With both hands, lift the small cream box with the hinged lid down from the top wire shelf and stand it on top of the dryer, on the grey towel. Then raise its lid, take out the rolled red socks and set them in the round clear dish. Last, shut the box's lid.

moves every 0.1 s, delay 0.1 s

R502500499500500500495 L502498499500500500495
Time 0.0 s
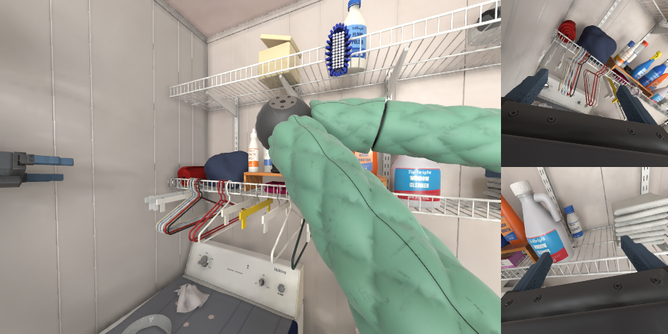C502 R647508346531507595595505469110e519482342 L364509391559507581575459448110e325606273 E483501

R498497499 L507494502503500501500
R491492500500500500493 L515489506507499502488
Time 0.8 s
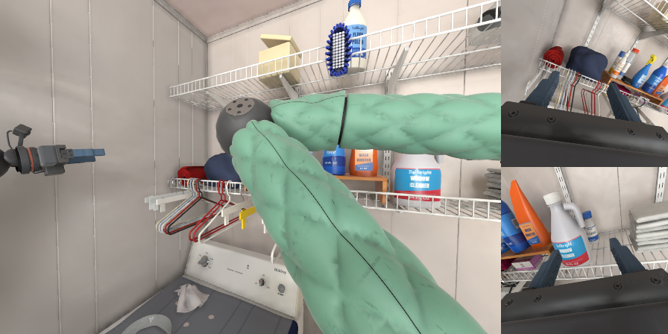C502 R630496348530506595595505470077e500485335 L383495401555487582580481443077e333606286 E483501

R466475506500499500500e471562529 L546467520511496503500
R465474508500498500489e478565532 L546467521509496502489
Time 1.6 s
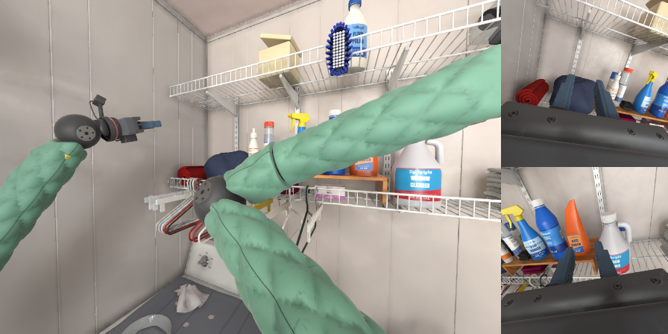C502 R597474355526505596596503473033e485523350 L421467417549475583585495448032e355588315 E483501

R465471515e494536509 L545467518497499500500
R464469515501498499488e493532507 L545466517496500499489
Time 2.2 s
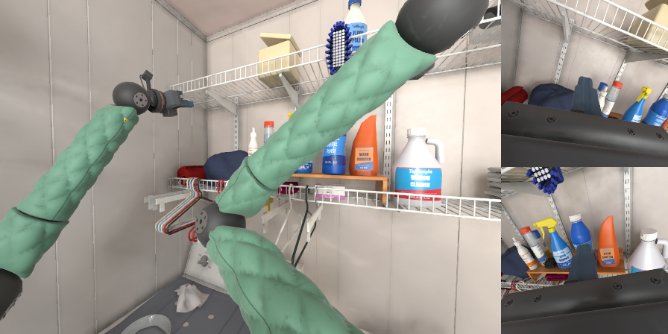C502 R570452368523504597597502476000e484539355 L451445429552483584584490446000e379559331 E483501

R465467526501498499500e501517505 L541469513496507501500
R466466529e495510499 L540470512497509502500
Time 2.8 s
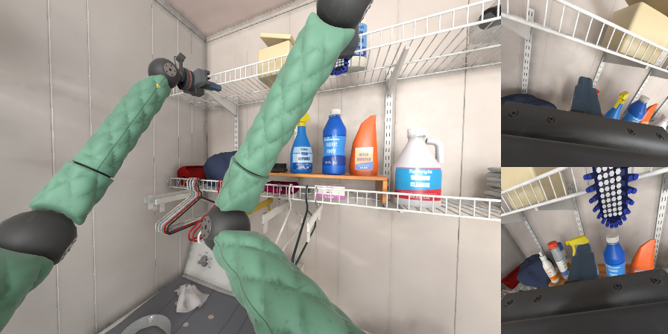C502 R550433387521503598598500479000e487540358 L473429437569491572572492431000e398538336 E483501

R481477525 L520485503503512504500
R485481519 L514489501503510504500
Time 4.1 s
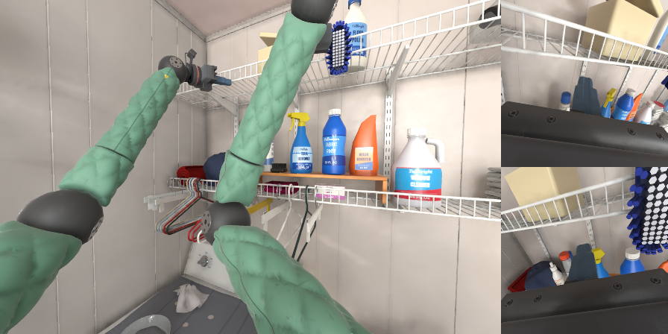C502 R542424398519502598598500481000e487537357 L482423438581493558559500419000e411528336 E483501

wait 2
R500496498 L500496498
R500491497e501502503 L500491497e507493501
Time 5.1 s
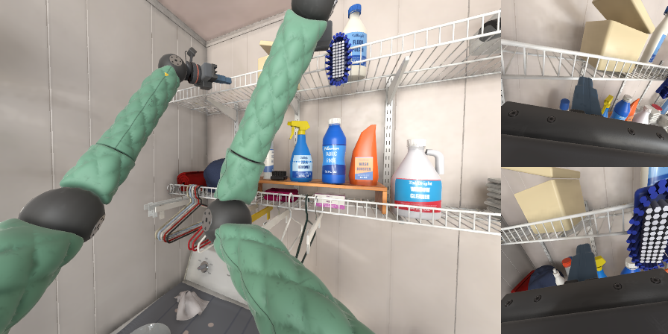C502 R542423398519502598598500481000e488535357 L482421438581493558559500419000e413526336 E483501

R500478498e499488503 L499478498e505479501
R500479498e499489503 L499479497e504480501
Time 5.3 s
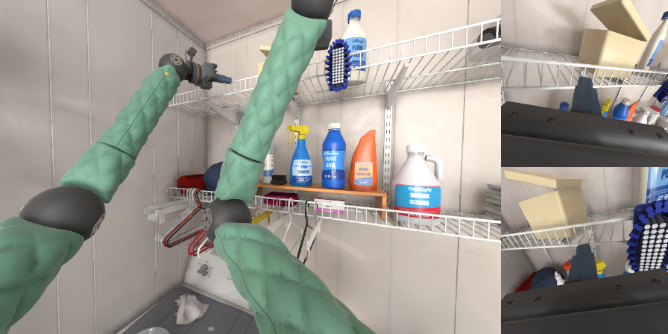C502 R542422398519502598598500481000e488534357 L482421438581493558559500419000e413525336 E483501

R500478498e500489503 L500479497e505480501
R500479498e499489503 L500479497e505480501
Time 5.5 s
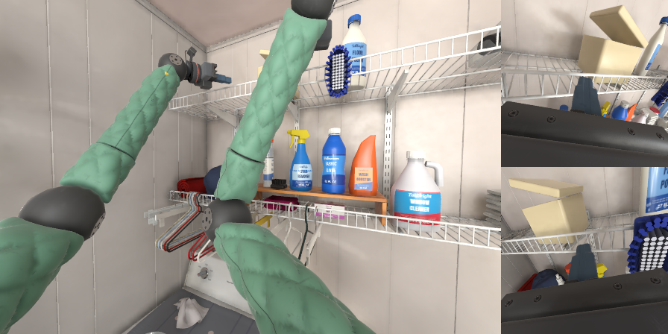C502 R542423398519502598598500481000e488535356 L482422438581493558559500419000e413526336 E483501

R500478497e499489502 L500478497e505479501
R500478497e499489502 L500478497e505479501
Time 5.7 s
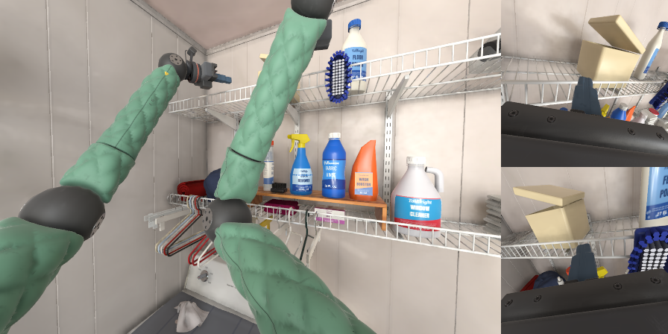C502 R542423398519502598598500481000e488535356 L482421438581493558559500419000e413526335 E483501

R500477497e500488503 L500477497e506478501
R500479498e500489503 L500479497e506479501
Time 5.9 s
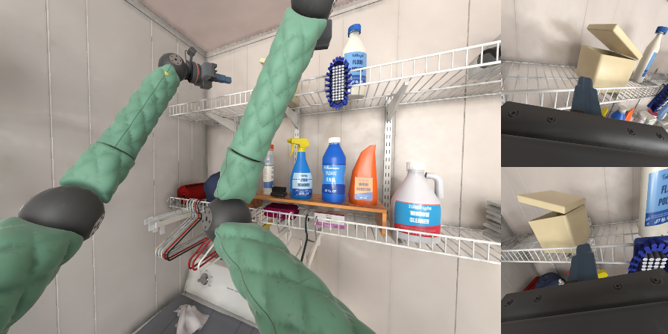C502 R542422397519502598598500481000e488534356 L482421438581493558559500419000e413525335 E483501

R501479498e499490503 L500479497e506479501
R500481498e499491503 L500481498e505481501
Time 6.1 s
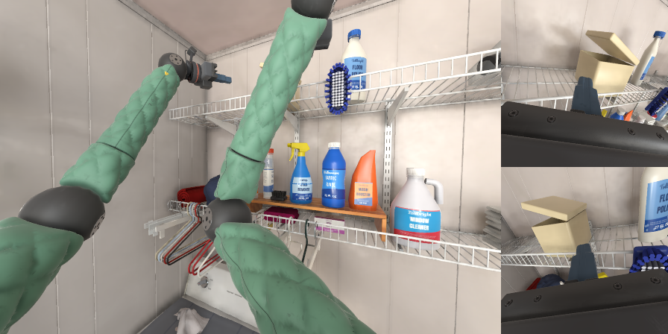C502 R542422397519502598598500481000e488534356 L482421438581493558559500419000e413525335 E483501

R500479498e499490503 L500479498e505480501
R500478498e499489503 L500478497e506479501
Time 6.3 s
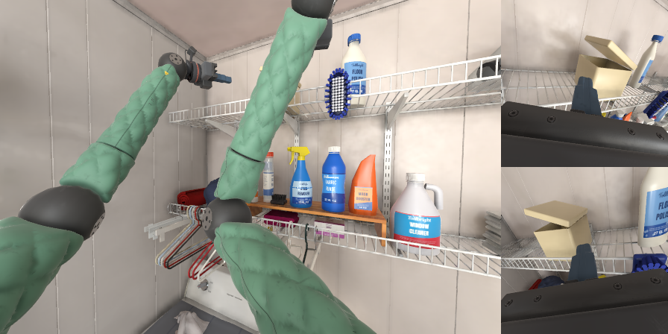C502 R542423397519502598598500481000e488534356 L482421438581493558559500419000e413525335 E483501

R500479497e499490503 L500479496e505480502
R500484497e498494503 L500484497e503486503
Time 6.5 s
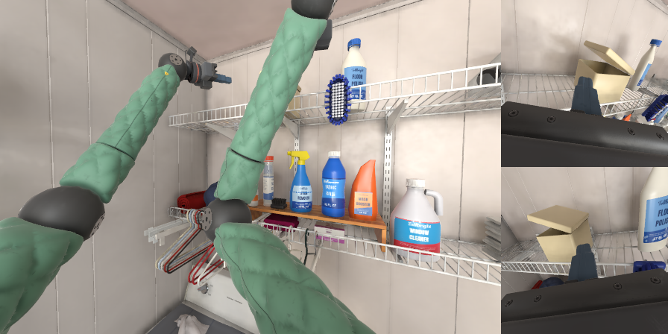C502 R542423397519502598598500481000e488534356 L482421438581493558559500419000e413526335 E483501

R500490498 L499491498e503491503
L499496498
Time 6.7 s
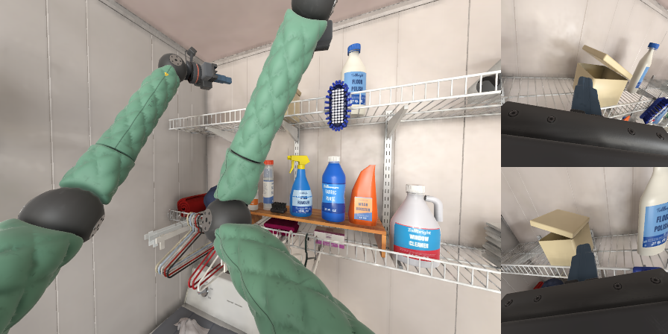C502 R542424397519502598598500481000e488536356 L482423438581493559559500419000e412528336 E483501

hold
hold
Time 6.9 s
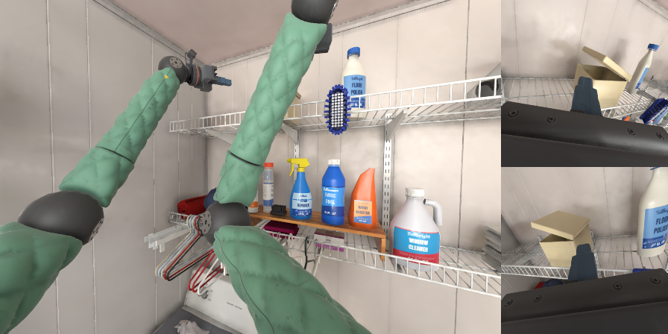C502 R542424398519502598598500481000e488537357 L481423438581493559559500419000e412529336 E483501

L501498497
R501498496
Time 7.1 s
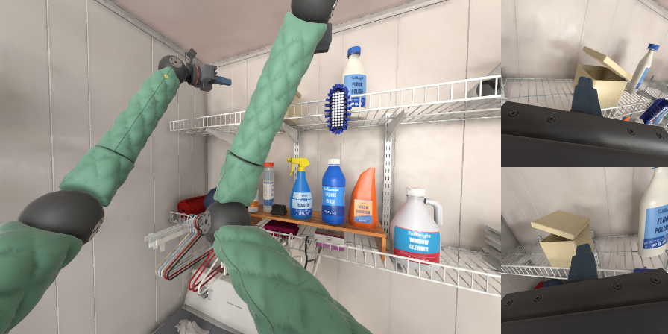C502 R542424398519502598598500481000e488537356 L482423438581493558559500419000e412528336 E483501

R502499499 L502498498
R503501507 L507501502500500501500
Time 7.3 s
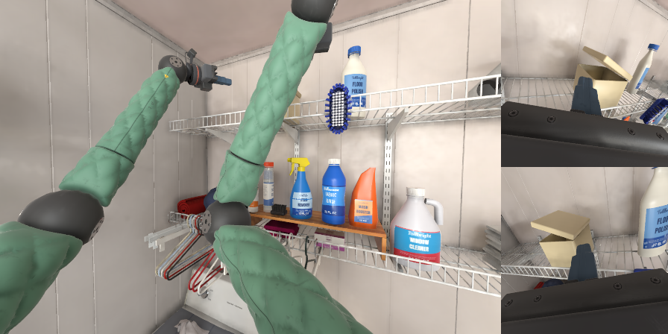C502 R542424397519502598598500481000e488537356 L482423438581493558559500419000e412529335 E483501

R504504518499500500500 L513504508499500502500
R507507528497499501500 L519508515498500502500
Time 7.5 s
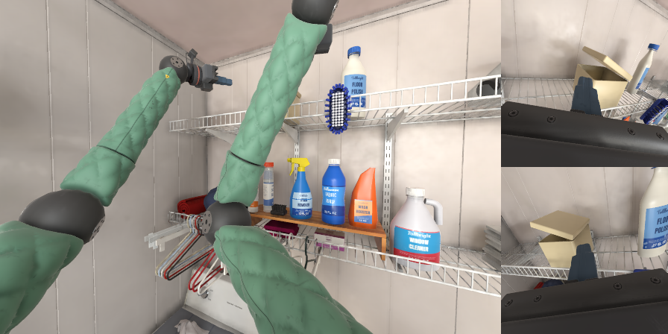C502 R543425399519502598598500481000e488537357 L483424439581493558559500419000e413528336 E483501

R509509533497499501500 L523509519498501502500
R510510535497500500500 L526510520498501502500
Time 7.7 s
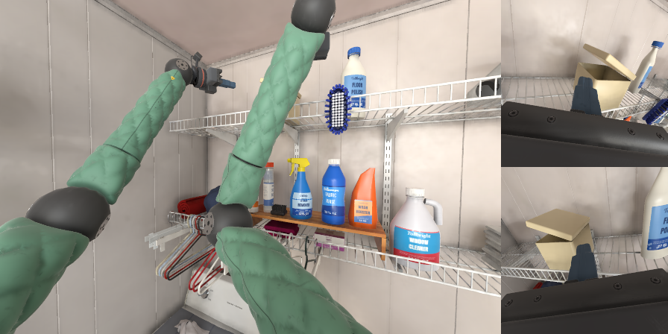C502 R544426405519504598598500481000e489539358 L487425442581495558558500419000e416527336 E483501

R510510535497500500500 L525509518499500502500
R508508531e512516511 L523509516499500502500
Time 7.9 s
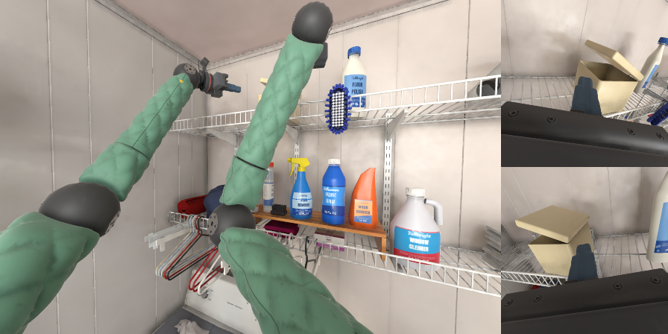C502 R547430415519507598598500481000e492541360 L493429448582498557557500418000e424523336 E483501

R507507528499500501500 L521508514499500502500
R506507526 L520507513
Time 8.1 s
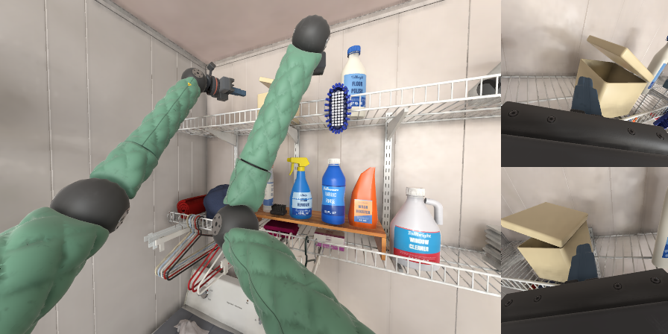C502 R548432420518508598598500481000e493542361 L497431451582499557557500418000e426522335 E483501

R505506525 L519508513
R505506525 L518507513
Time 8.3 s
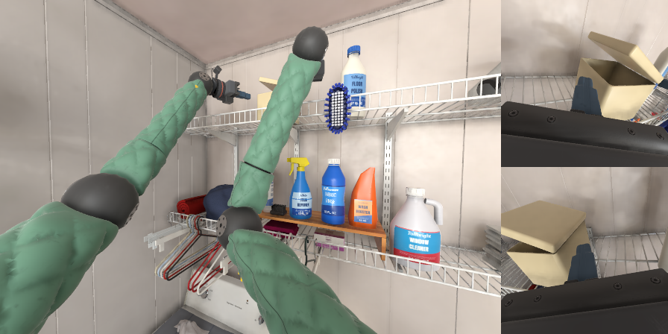C502 R550434428518509598598501481000e496544362 L503433456582500557557500418000e434519335 E483501

R505506524 L518507512
R505505519 L515506508
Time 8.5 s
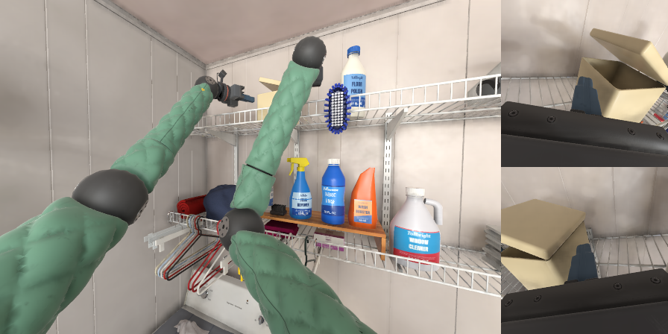C502 R552436434518509598598501481000e497545364 L508435460582500557557500418000e440516334 E483501

R503503512 L510505503
R500499504 L503502497500500500500
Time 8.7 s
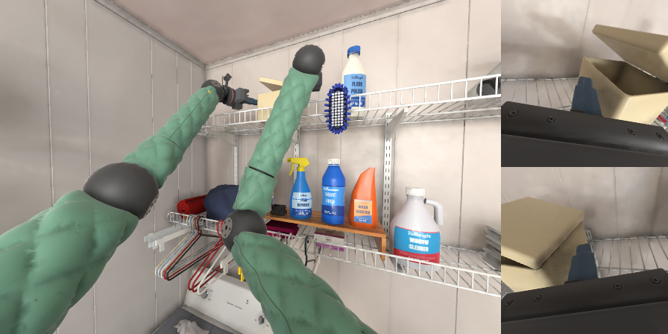C502 R553437439519509598598501481000e498546364 L511436463582500557557500418000e443513332 E483501

hold
hold
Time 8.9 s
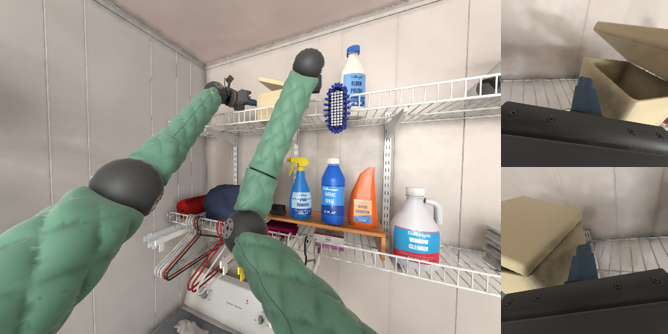C502 R553438440518509598598501481000e498546364 L512437464582501557557500418000e444513332 E483501

L495500491
hold
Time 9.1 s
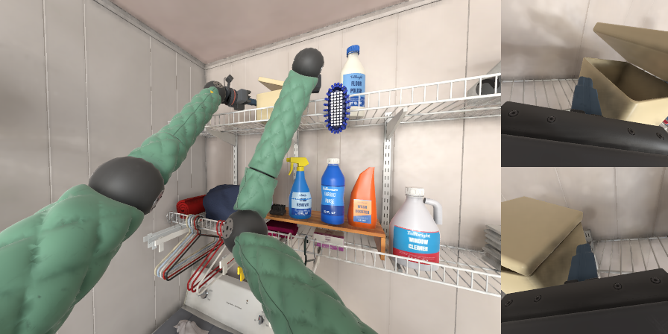C502 R553437440518509598598501481000e498546364 L512437463582501557557500418000e444512332 E483501

hold
hold
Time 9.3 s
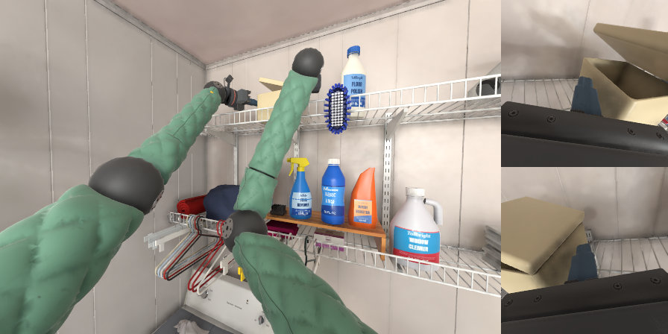C502 R553437440518509598598500481000e498546364 L512437464582501557557500418000e445512332 E483501

R500498498
hold
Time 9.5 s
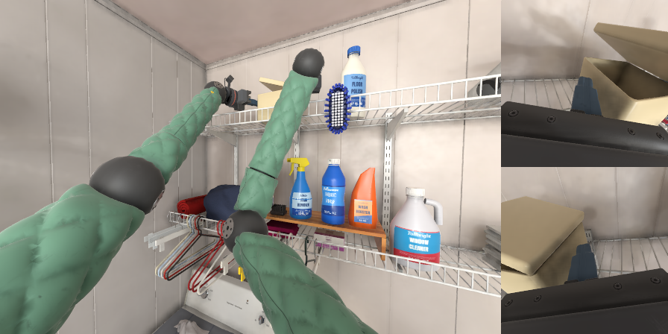C502 R553438440518509598598501481000e498546364 L512437464582501557557500418000e445512332 E483501

hold
hold
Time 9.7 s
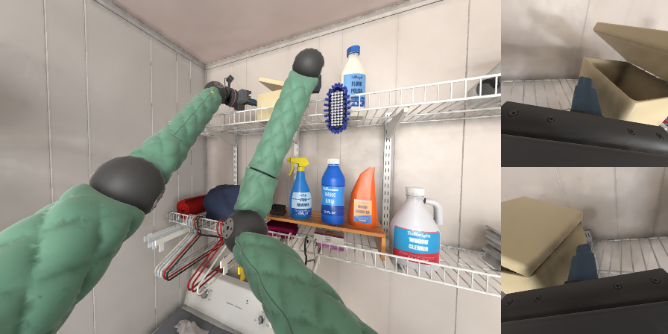C502 R553438440518509598598501481000e498546364 L512437464582501557557500418000e445512332 E483501

R492499499500499499500 L495498489500498499500
R488500501 L498499486501497499500
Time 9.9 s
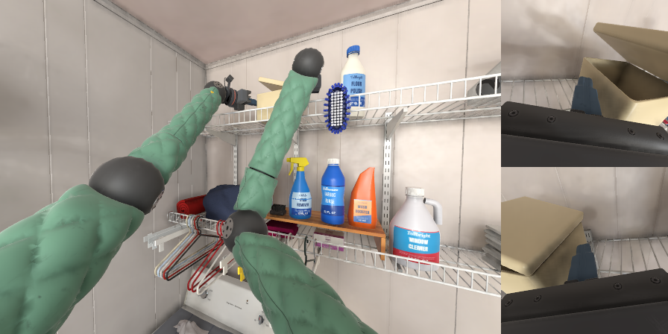C502 R552437440518509598598500482000e497546364 L512437463582501557557500418000e443514333 E483501

R487500502499499499500 L501501487
R489499502 L505500489
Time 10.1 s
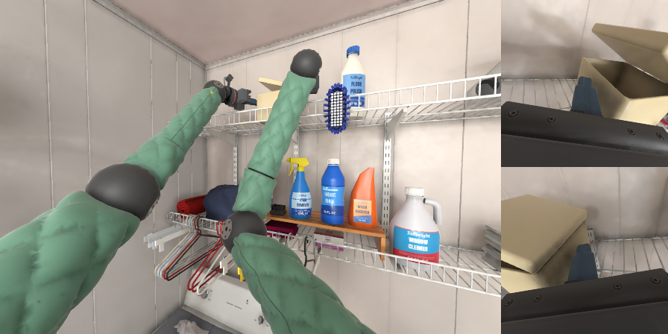C502 R550438441518509598598500482000e497547364 L512437461581500559559500419000e439519335 E483501

R493498501 L506498490
R495498501 L506498491
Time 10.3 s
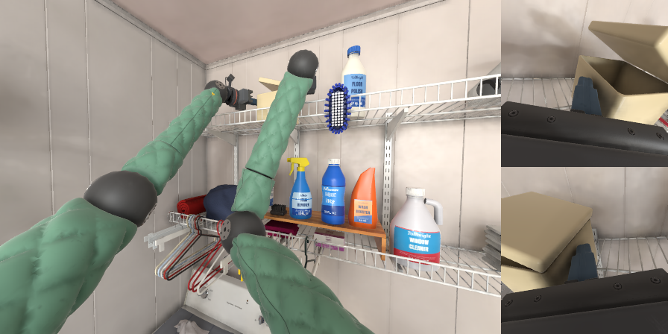C502 R548438442517510598598499483000e497547363 L514437460580500559559500420000e440520335 E483501

R495498500 L506498491500500500500
hold
